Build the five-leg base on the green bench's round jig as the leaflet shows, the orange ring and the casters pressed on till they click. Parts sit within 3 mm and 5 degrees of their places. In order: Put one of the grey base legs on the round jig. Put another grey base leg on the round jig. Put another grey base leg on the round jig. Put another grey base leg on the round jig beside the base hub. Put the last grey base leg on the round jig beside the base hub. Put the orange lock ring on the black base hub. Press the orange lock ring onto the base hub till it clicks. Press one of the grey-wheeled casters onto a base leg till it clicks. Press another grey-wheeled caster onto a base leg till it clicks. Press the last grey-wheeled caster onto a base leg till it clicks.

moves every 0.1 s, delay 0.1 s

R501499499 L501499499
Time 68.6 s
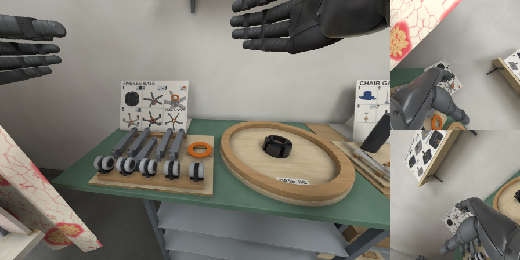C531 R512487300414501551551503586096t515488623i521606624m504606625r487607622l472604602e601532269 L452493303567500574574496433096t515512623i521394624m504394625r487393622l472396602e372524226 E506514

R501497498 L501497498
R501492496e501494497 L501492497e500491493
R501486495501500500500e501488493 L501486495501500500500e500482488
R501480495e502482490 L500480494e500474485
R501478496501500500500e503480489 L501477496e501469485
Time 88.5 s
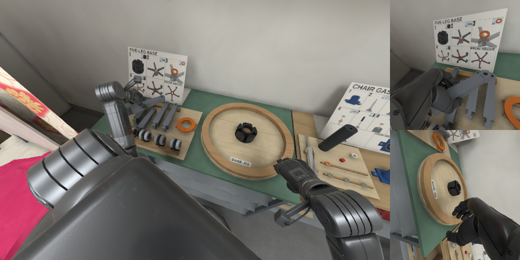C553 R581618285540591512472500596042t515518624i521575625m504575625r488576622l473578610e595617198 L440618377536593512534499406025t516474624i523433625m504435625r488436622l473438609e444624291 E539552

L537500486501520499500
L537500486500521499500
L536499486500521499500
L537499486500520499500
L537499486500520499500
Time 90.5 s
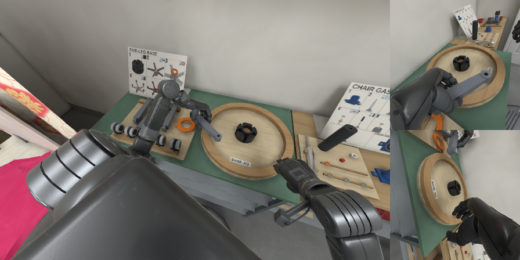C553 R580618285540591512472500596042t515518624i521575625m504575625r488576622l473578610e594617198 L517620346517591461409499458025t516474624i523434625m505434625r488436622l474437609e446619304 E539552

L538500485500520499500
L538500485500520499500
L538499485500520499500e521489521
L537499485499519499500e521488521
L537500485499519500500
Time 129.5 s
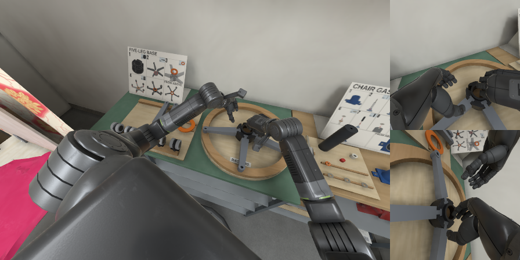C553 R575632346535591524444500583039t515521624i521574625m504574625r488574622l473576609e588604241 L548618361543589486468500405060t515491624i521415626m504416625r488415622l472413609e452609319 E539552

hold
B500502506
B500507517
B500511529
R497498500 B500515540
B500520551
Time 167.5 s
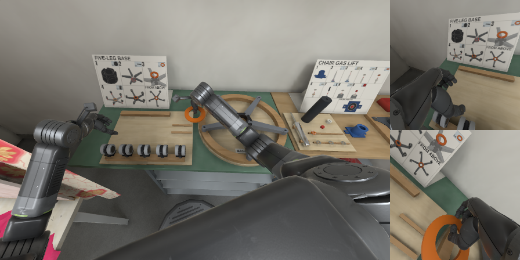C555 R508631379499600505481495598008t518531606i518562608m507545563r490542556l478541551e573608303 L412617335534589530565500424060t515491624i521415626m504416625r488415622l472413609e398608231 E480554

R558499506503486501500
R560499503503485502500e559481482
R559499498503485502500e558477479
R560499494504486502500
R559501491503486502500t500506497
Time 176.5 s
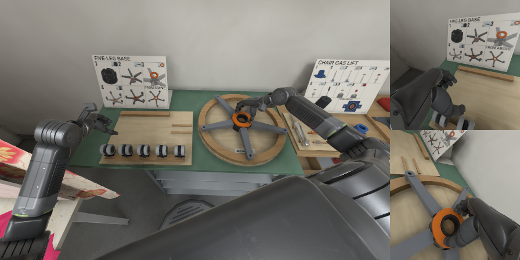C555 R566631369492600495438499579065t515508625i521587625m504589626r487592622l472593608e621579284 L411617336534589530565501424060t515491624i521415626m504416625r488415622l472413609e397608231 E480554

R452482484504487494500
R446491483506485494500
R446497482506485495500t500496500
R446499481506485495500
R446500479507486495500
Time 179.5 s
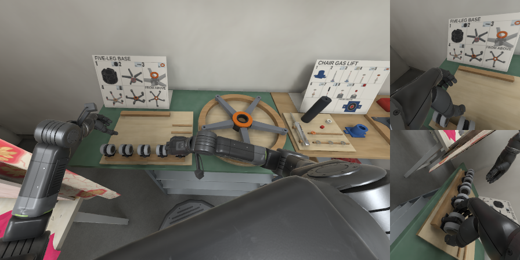C555 R486642320500592539400500501060t515509625i521584625m504584625r488585622l472587609e585611293 L412617336534589530565501424060t515491624i521415626m504416625r488415622l472413609e398608232 E480554

Rt500504500i500495500m500495500r500495500l500494500
Rm500495500r500495500
Rt500504500i500495500m500495500r500495500l500495500
Rt500504500i500495500m500495500r500495500l500495500
Rt500504500i500495500m500495500r500495500l500494500
Rt500504500i500495500m500495500r500495500l500495500
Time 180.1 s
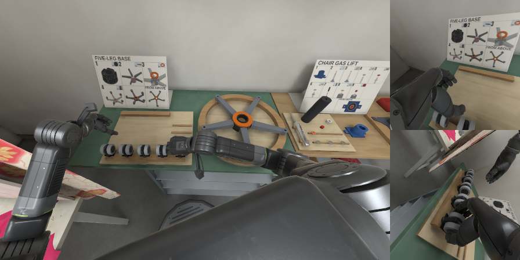C555 R486642320500592539400500501047t515515625i521576625m504577625r488577622l472578609e585611293 L412617336534589530565501424060t515491624i521415626m504416625r488415622l472413609e398608232 E480554

Rt500504500i500498500m500495500r500495500l500495500
Rt500501500i500499500m500499500r500494500
Rt501519496i500491498m500496498
Rt502536489i500482495m500492497r500496499
Rt504547482i500476493m500488496r500494498
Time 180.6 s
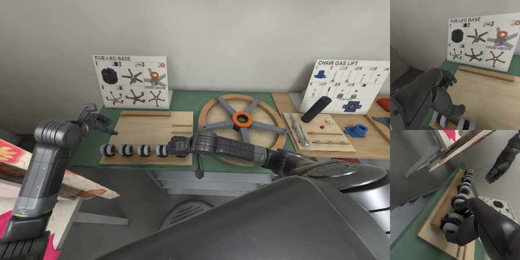C555 R486642320500592539400500501041t516518624i521573625m504573625r487572622l472572609e585611293 L412617336534589530565501424060t515491624i521415626m504416625r488415622l472413609e398608232 E480554

Rt503545482r501493498
Rt503545482i499474492m501486496l500497500
hold
hold
hold
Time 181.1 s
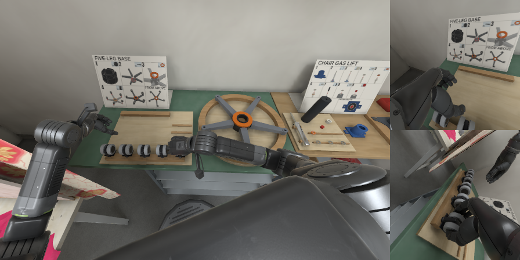C555 R486642320500592539400500501040t516519624i521573625m504573625r488572622l472569609e585611293 L412617336534589530565501424060t515491624i521415626m504416625r488415622l472413609e398608232 E480554

hold
hold
hold
R501499500
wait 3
R500482500
R500464500
R500450501
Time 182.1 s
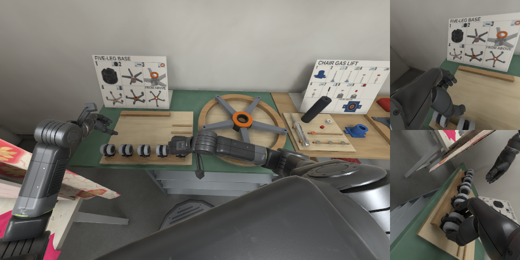C555 R486637320500592539400500501040t516519624i521574625m504573625r488572622l472569609e584610295 L412617336534589530565501424060t515491624i521415626m504416625r488415622l472413609e398608232 E480554

R501447501
R506449506500502500500
R514457514500503500500
R525474526500504499500e515484509
R533493535500506499500
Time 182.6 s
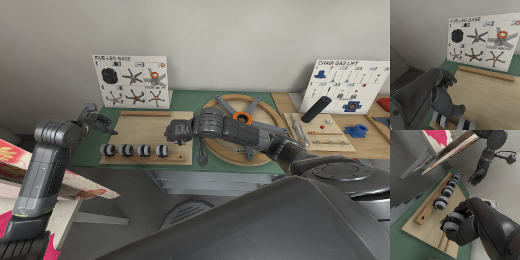C555 R490614324501592539400499504040t516519624i521574625m504573625r488572622l472569609e584602304 L412618336534589530565500424060t515491624i521415626m504416625r488415622l472413609e398608232 E480554

R536506539500507500500
R537511540500507500500
R536516538500507500500
R533519536500507500500t501545482
R527519530501505500500
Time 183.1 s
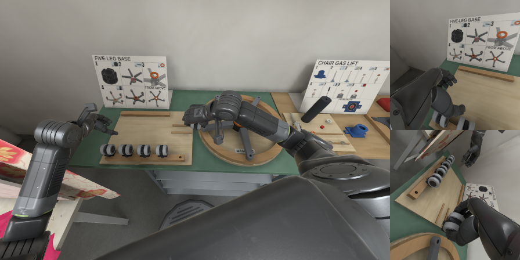C555 R507619344506592538401500516040t516519624i521574625m504573625r488572622l472569609e599596299 L412618336534589530565501424060t515491624i521415626m504416625r488415622l472413609e398608231 E480554

R520515522501504500500
R512509512
hold
hold
hold
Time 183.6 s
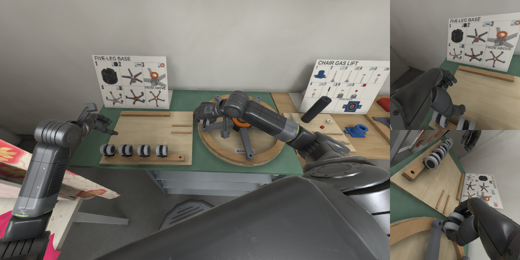C555 R515624352508592538402500520040t516519624i521574625m504573625r488573622l472569609e603594297 L412618336534589530565501424060t515491624i521415626m504416625r488415622l472413609e398608231 E480554

hold
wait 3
R497501498499500498500
R496504498499500496500
R497506499499500496500
R499506500
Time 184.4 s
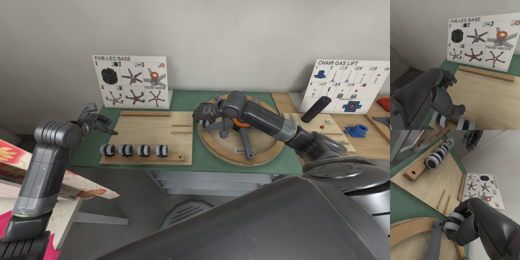C555 R514626351511592538402503520040t516519624i521574625m504573625r488573622l472569609e601596298 L412618336534589530565501424060t515491624i521415626m504416625r488415622l472413609e398608231 E480554

R501503503
R502501506
R503500509
R503501510
R502502509
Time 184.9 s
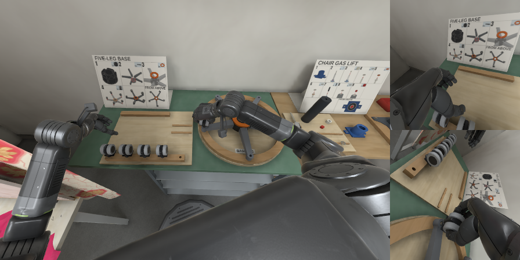C555 R515628354512592537402504520040t516519624i521574625m504573625r488573622l472569609e600595299 L412618336534589530565501424060t515491624i521415626m504416625r488415622l472413609e398608231 E480554

R502503508
R501505504
R501506501
R500508499
R500507499
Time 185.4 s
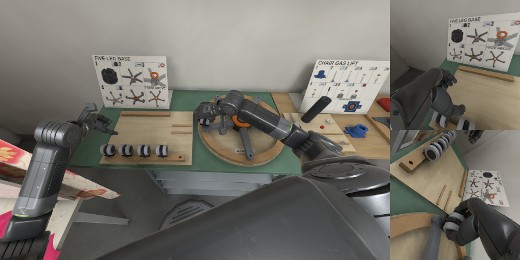C555 R515630357512592537402504520040t516519624i521574625m504573625r488573622l472569609e600596298 L412618336534589530565500424060t515491624i521415626m504416625r488415622l472413609e398608231 E480554

R500508498499500500500
R500508498498500499500
R500510496
R501513496497499498500
R502514495
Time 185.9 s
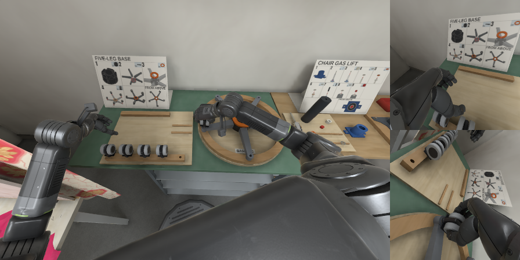C554 R515633357512592537402504520040t513519624i520573625m504574625r488573622l472569609e599597299 L412618336534589530565501424060t515491624i521415626m504416625r488415622l472413609e398608232 E480554

R502513496t507545481i500475493r500494499
R502508497498500499500
R501504499499501500500
R501503499
R501503498499500499500
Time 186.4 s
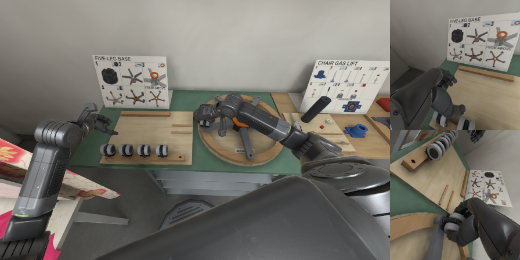C555 R515633357511592537402504520040t514519624i520573625m504573625r487573622l472569609e600597298 L412618336534589530565501424060t515491624i521415626m504416625r488415622l472413609e398608232 E480554

hold
hold
R500505499t502524494i500486497m500493498r500497499
R499505499t499500500i500499500m500499500r500500501
Rt500499500i500501500m500501500r500501500l500501500
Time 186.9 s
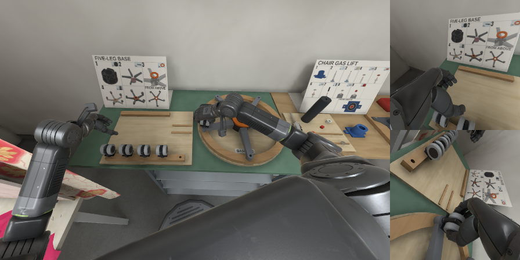C555 R515633357511592537402504520041t514517624i520574625m504573625r487573622l472569609e599597299 L412617336534589530565501424060t515491624i521415626m504416625r488415622l472413609e398608232 E480554

R500503499t500499500i500502500m500502500r500502500l500502500
R501500499t501500500i500503500m500503500r500503500l500503500
R500494499t501499500i500503500m500503500r500503500l500504500
R500479499t501492500i500508500m500508500r500508500l500513500
R499463499t501489500i501513500m500512500r500513500l500518500
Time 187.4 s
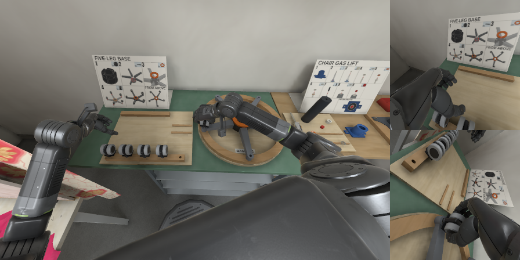C555 R515631357512593536402505520050t514514624i520579625m504578625r487578622l472575609e599596299 L412618336534589530565500424060t515491624i521415626m504416625r488415622l472413609e398608231 E480554

R497453497m500511500
R492452494500499500500i501505500m500506500l501507499
R478466484501497500500t500499500l501502499
R464484473501496501500
R456498466501495501500l500501500
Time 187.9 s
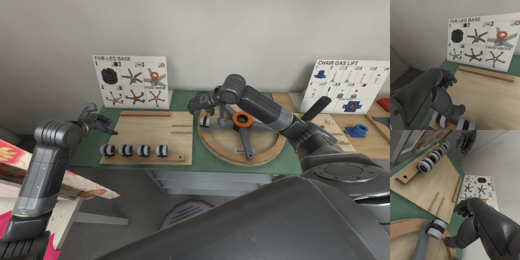C555 R507613351510592537402504517069t515505624i521589625m504589625r487589622l473590609e593593306 L412618336534589530565501424060t515491624i521415626m504416625r488415622l472413609e397608231 E480554

R454503466502495501500l500499501
R455507466502495501500l500499500
R456509467501495501500l500499500
R457512467501495501500l500501500
R457514467501495502500l500499500
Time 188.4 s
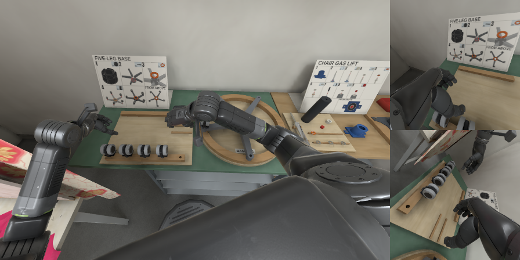C555 R484617334506591540400502508069t515505624i521589625m504589625r487589622l473590609e575602308 L412618336534589530565500424060t515491624i521415626m504416625r488415622l472413609e398608232 E480554

R458518468501495502500l500500501
R461521470501495501500l500501500
R468521475501496501500
R476517481501497501500l501500500
R488509490501498501500l500499500
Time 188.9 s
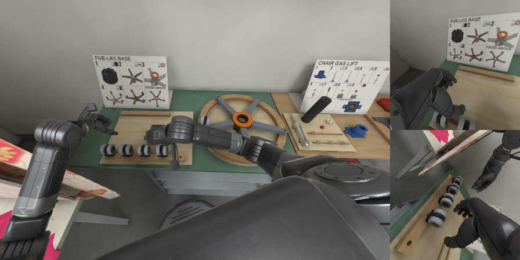C555 R465627320501591542400501501069t515505624i521589625m504589625r487589622l473590609e561610304 L412618336534589530565500424060t515491624i521415626m504416625r488415622l472413609e398608232 E480554

R497503496
R501500499
Rl500501500
hold
hold
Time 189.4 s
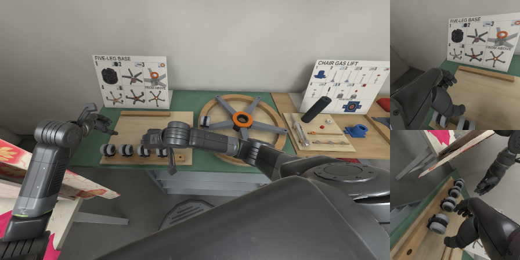C555 R464628319500591542400500500069t515505624i521589625m504589625r487589622l472591609e560611303 L412618336534589530565500424060t515491624i521415626m504416625r488415622l472413609e398608232 E480554

hold
R502499500
hold
R502499500
hold
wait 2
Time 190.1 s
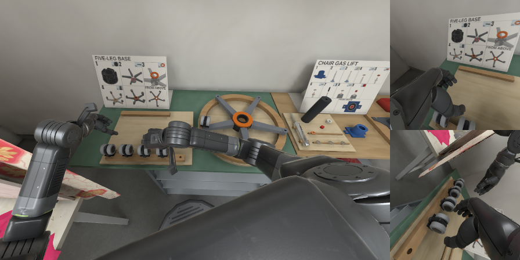C555 R465628320500591542400500500069t515505624i521589625m504589625r487589622l472591609e561611303 L412618336534589530565500424060t515491624i521415626m504416625r488415622l472413609e398608232 E480554

R501515500t500501500r500496500l500496501
R501530500t501512500i500494500m500497500
R501536499t500503500i500498500m500498500r500499500l500499500
R501530500t500508500i500496500m500497500r500499500l500499500
R501517500t500497500i500499500m500498500
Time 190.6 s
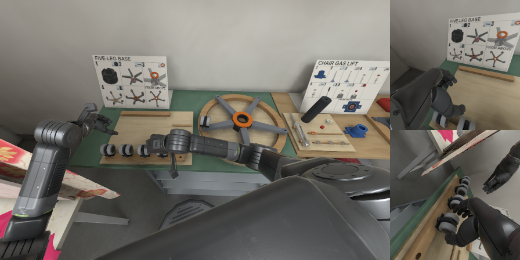C555 R464640320500591542400500500060t515511624i521585625m504586625r487586622l473588609e564614299 L412618336534589530565500424060t515491624i521415626m504416625r488415622l472413609e398608232 E480554

R501506500t500498500i500499500m500498500l500499500
hold
Rt500503500i500497500m500497500r500497500l500498500
Rt500505500i500495500m500495500r500495500l500496500
Ri500495500m500495500l500496500
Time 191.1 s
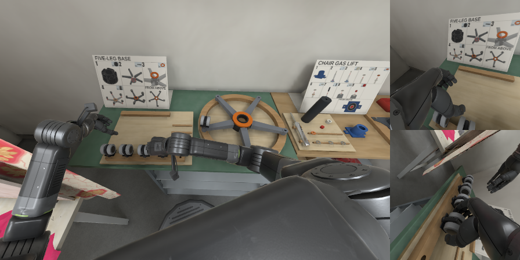C555 R465642320500591542400500500055t515512624i521582625m504583625r487583622l473584610e564614298 L412618336534589530565500424060t515491624i521415626m504416625r488415622l472413609e398608232 E480554

Rt500504500i500495500m500495500r500495500l500496500
Rt500504500i500495500m500495500r500495500l500496500
Rt500504500i500495500m500495500r500495500l500496500
Rt500504500i500495500m500495500r500494500l500496500
Rt500499500i500500499m500495500r500494500l500496500
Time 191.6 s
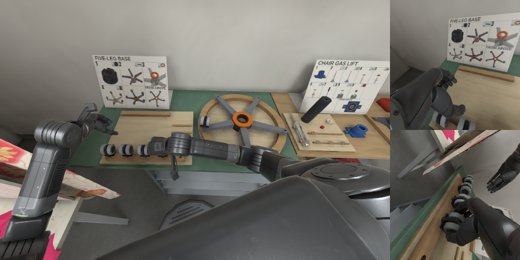C555 R465642320500591542400500500044t515517625i521575626m504575626r487574622l473577609e564614298 L412618336534589530565500424060t515491624i521415626m504416625r488415622l472413609e398608232 E480554

Rt500508499i500496499m500498499r500495500l500494500
Rt501527493i500487497m500495498r501496499
Rt503543485i499479495m500491497r501494498
Rt504545482i499477494m501489497r501493498
Rt504545482i499474493m501487496r500493498l500499500
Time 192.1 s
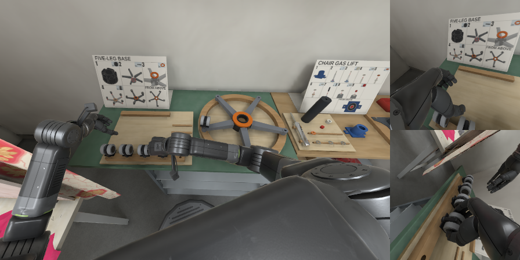C555 R465642320500591542400500500040t516520624i521575625m504574625r487573622l472572609e564614298 L412618336534589530565500424060t515491624i521415626m504416625r488415622l472413609e398608232 E480554

Rl500498500
Rt503544482m500486496
hold
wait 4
R499499500
hold
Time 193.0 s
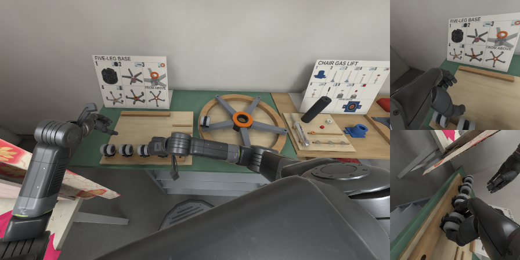C555 R465642320500591542400501500040t516519624i521574625m503574625r487573622l472570610e564614298 L412618336534589530565500424060t515491624i521415626m504416625r488415622l472413609e398608232 E480554

hold
hold
R500481499
R500462500
R500447500500501501500
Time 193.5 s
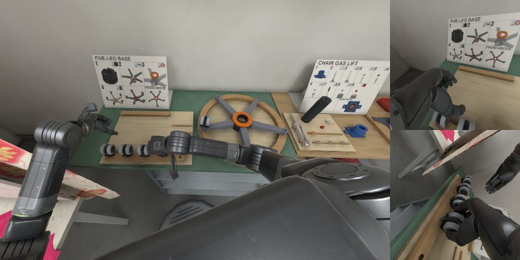C555 R464635320500591542400500500040t516519624i521574625m503574625r487573621l472570610e562613300 L412618336534589530565500424060t515491624i521415626m504416625r488415622l472413609e398608232 E480554

R502444500
R507443503500504500500
R515447507500508500500
R529461513500514500500t502544481m501487496r501494499
R542475519500518500500
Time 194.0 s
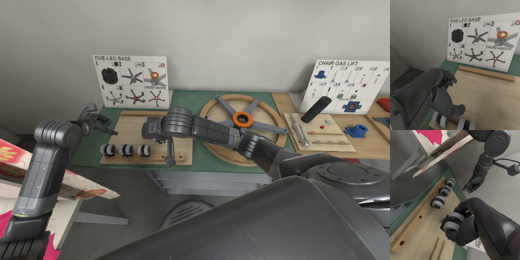C555 R470609323504591542401499511040t516519624i521574625m503574625r487573621l472570609e558606309 L412618336535589530565500424060t515491624i521415626m504416625r488415622l472413609e398608232 E480554

R551487523500520499500
R553494524500520499500
R553498524500520500500
R552499525500520500500
R553500525500520499500t501544482
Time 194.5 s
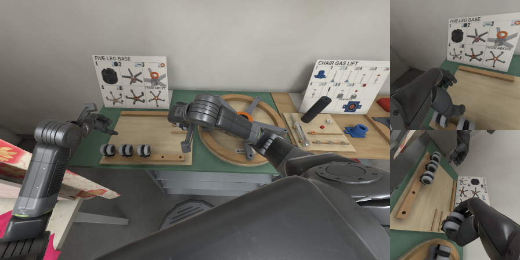C555 R496606335518591537410499544040t516520624i521574625m504574625r487573622l472570610e575604307 L412618336534589530565500424060t515491624i521415626m504416625r488415622l472413609e398608231 E480554

R553500524500520499500
R553499522500519499500
R554499521500519500500
R554499518500519500500
R554499516501520499500
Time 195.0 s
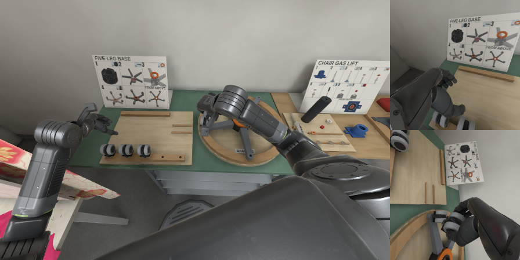C555 R524606346530591529431500572040t515520624i521574625m504574625r487573622l472570610e593600301 L412618336534589530565500424060t515491624i521415626m504416625r488415622l472413609e398608231 E480554

R555499515501520499500
R555499513500520500500
R556499510500519500500e529488480
R557499508500519499500e528487479
R556499505500520499500
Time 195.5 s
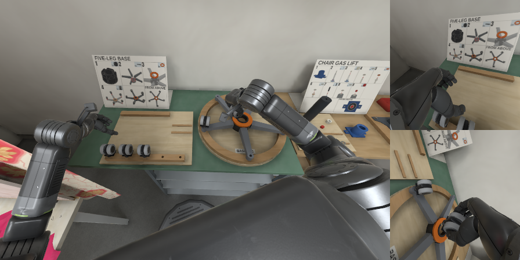C555 R553606352538591517459500591040t515520624i521574625m504574625r487573622l472570610e609593291 L412617336534589530565500424060t515491624i521415626m504416625r488415622l472413609e397608232 E480554

R557498503500520499500
R557499501500520499500
R557500500500519499500
R557502499500520499500
R557505498500520499500
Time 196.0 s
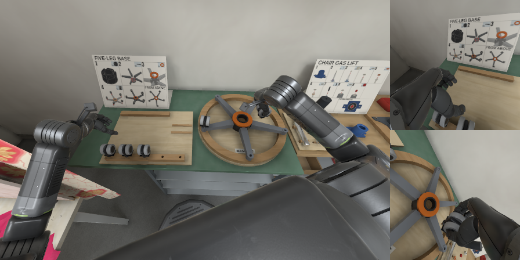C555 R583607353541591503493500600040t515520624i521574625m504574625r487573622l472570609e621586278 L412617336534589530565501424060t515491624i521415626m504416625r488415622l472413609e397608232 E480554

R555512498500520500500
R553519499500520500500
R550526499500519499500
R545530499500518499500
R536530499500515499500
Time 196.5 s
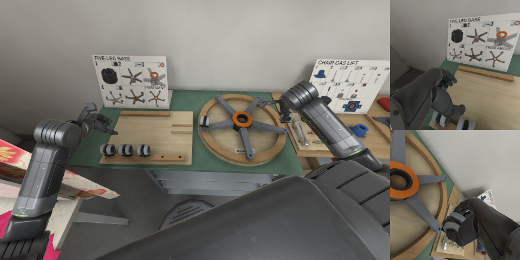C555 R609617352540591489527500596040t515520624i521574625m504574625r487573622l472570610e621591267 L412617336534589530565501424060t515491624i521415626m504416625r488415622l472413609e397608232 E480554

R525525499500511499500
R513515499
R503505499500502499500
R499500500
hold
